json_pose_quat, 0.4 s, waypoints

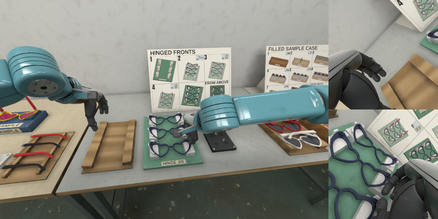R 515 -168 33, 1 0 -100, 99 -13 1, 2, tips 17 35 103, 18 61 108, 6 43 74. L 592 130 114, -1 0 -100, -99 17 1, 71, tips 15 -4 124, 21 -90 126, 4 -90 126. Base. Camera 226 -17 394, 79 -16 -59, -20 -98 0
{"right": {"position": [0.515, -0.168, 0.033], "rotation": [0.001, 0.751, 0.660, 0.004], "gripper": 0.002, "thumb": [0.017, 0.035, 0.103], "index": [0.018, 0.061, 0.108], "middle": [0.006, 0.043, 0.074]}, "left": {"position": [0.592, 0.130, 0.114], "rotation": [0.002, 0.645, -0.764, -0.003], "gripper": 0.071, "thumb": [0.015, -0.004, 0.124], "index": [0.021, -0.090, 0.126], "middle": [0.004, -0.090, 0.126]}, "base": [0.000, 0.000, 0.000]}

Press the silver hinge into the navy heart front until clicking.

{"right": {"position": [0.512, -0.169, 0.020], "rotation": [0.000, 0.751, 0.660, 0.000], "gripper": 0.007, "thumb": [0.018, 0.030, 0.109], "middle": [0.006, 0.044, 0.074]}, "left": {"position": [0.593, 0.130, 0.113], "rotation": [0.003, 0.645, -0.764, -0.004]}}
